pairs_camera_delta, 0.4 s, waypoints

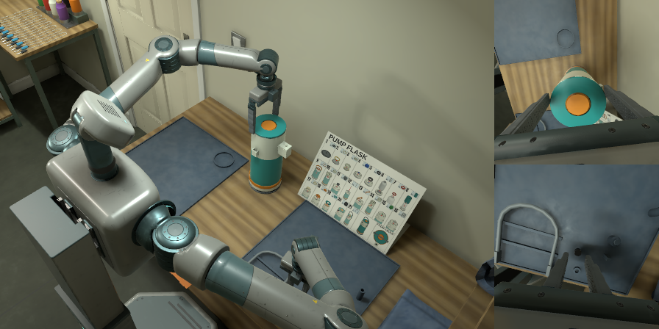R 167 421 1417, -1 68 74, 81 44 -39, 38. L 64 -164 1596, -1 68 74, 66 -55 51, 126. Base. Camera 1393, 1 -68 -73

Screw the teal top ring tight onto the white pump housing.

R: position x=+0 y=+0 z=+0 | L: position x=+0 y=+0 z=+1 rotation rx=-0.1 ry=+0.0 rz=+0.0 grip=+2 | base forward=+0 left=+0 turn_left=+0.0
